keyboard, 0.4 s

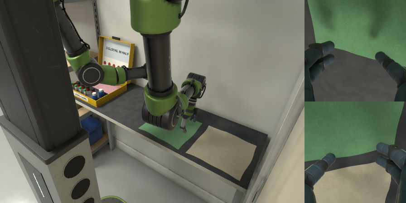R 195 656 805, 16 96 21, 57 -26 78, 66, tips 0 -42 146, 12 42 147, -12 40 146. L 41 655 921, 16 96 21, -57 27 -78, 66, tips 0 42 145, 12 -41 147, -12 -41 147. Base. Camera 718, 1 54 84, 100 -2 0

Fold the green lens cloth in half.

R> f21 w1 k6 j4 L> f20 k6 j5
